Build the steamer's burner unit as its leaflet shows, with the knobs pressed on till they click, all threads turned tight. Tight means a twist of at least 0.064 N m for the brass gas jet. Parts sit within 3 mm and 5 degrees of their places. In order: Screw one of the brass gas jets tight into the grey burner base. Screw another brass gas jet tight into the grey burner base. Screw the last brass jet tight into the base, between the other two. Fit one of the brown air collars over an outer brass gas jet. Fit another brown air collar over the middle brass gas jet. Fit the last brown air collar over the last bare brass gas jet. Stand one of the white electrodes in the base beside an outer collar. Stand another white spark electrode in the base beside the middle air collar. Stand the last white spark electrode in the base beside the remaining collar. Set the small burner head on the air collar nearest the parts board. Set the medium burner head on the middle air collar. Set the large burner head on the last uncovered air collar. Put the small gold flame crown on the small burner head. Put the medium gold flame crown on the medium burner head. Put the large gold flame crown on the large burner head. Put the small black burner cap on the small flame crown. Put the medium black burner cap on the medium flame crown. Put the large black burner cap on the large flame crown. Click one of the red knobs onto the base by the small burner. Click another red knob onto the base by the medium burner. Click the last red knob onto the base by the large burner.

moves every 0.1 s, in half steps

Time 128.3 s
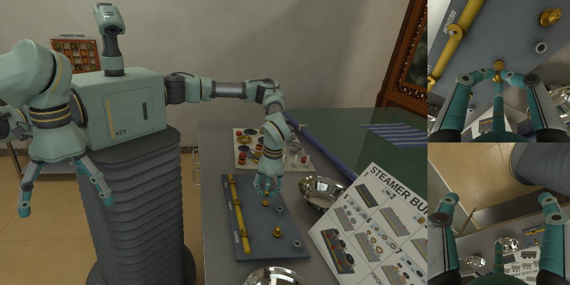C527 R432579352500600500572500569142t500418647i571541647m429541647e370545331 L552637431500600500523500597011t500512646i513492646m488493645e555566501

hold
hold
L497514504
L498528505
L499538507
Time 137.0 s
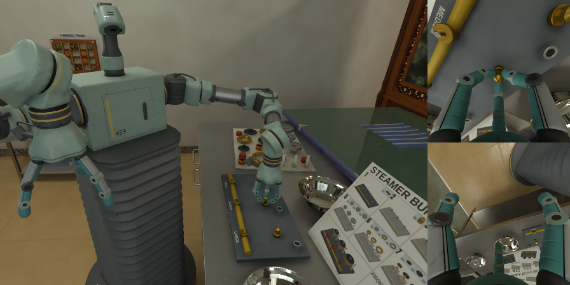C527 R433579352500600500572500569142t500418647i571541647m429541647e370544331 L552645432500600500523500597012t500515646i512492646m488493646e554576502

L498496501500596500500i488508493m511507493
L498496501500634500500i489508493
L498496501500652500500
L499496503500660500500t500489495i487509492m513507492
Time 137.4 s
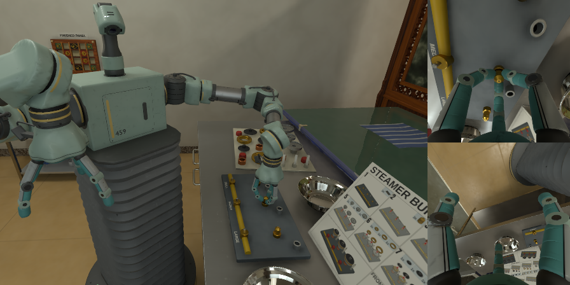C527 R432579352500600500572500569142t500418647i571541647m429541647e370544331 L552645432500600500573500568012t500515646i512492646m489494646e554573501

L499496503500662500500t500488494i485510491m515508491
L501496502499662498500t500486493i484511489m516510490
L500496500500662500500t500487493e503470492
L500496500500662500500i484512489
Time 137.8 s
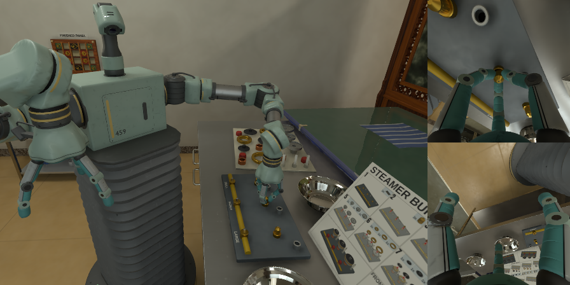C527 R432579352500600500572500569142t500418647i571541647m429541647e370544331 L551645432500600500599500489011t500514646i512492646m489493646e554569500

L500496500500664500500
L500496500500664500500
L500496500500664500500
L500496500498662501500
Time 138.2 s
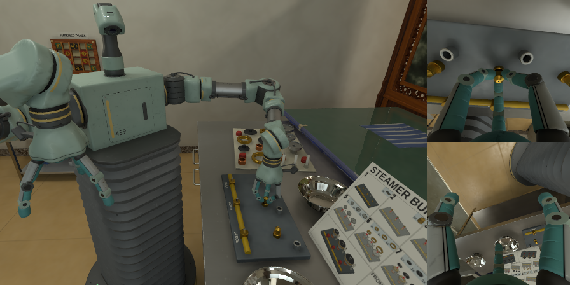C527 R432579352500600500572500569142t500418647i571541647m429541647e370545331 L551645432500600501555501416011t500514646i512492646m489493646e555565499

Re502500499 L500496500498662501500e500472487
L500496500497662499500
L500496500499664498500
L499496498499664498500
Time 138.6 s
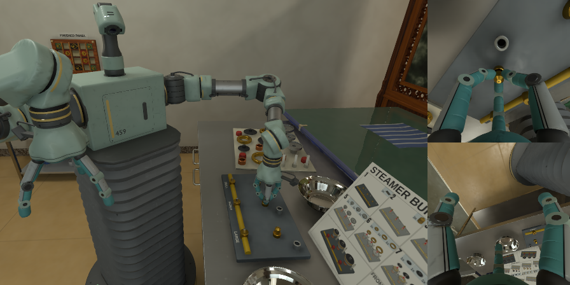C527 R433579352500600500572500569142t500418647i571541647m429541647e370544331 L552645432500600500472500404011t500514646i511492646m489493646e555561498

L499496498500664500500
L499496498500664500500
L499496498500662500500
L497496499500662500500
